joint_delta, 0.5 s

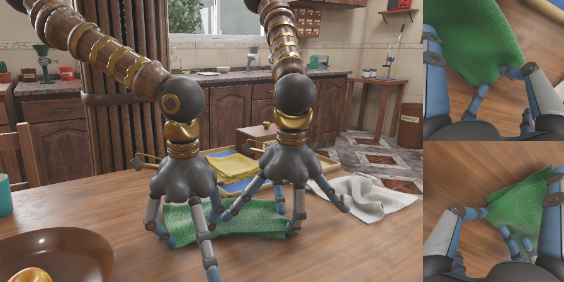R joints 19 45 -89 50 53 -63 -44, 692 -100 19, -1 1 -100, 11 99 1, 45, tips 0 -32 177, 141 0 162, 0 32 177, -143 0 160. L joints 12 50 -92 36 64 -58 10, 739 129 19, 1 2 -100, -92 40 0, 42, tips 0 32 177, 140 0 163, 0 -30 177, -139 0 164. Torso joints 608. Base. Camera 1167 -307 389, -83 47 -30, 49 87 0

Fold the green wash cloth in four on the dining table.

R499498501496501504497485t500506499i486500509m500491498r513500510 L500497500498497507500488t500495499i491500507m500506498r508500506 B500500500
